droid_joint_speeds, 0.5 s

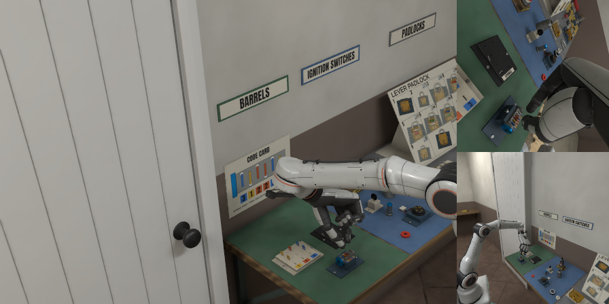R joints -28 23 83 -75 123 46, 537 125 86, -41 -11 -91, 37 -93 -5, 0, tips 22 53 175, 23 81 177, 9 62 103, -14 57 92, -30 56 83. Torso joints 338. Base. Camera -526 939 1144, 79 -36 -49, -45 -89 -8

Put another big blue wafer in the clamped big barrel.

[0.04, -0.27, 0.27, 0.40, -0.75, -0.13, 1.00, 0.000, -0.003, 0.002, 0.000, 0.002, 0.002, 0.000, 0.000, -0.002, 0.000, -0.002, 0.000, -0.001, 0.002, -0.001, 0.000, 0.000, 0.000, 0.000]
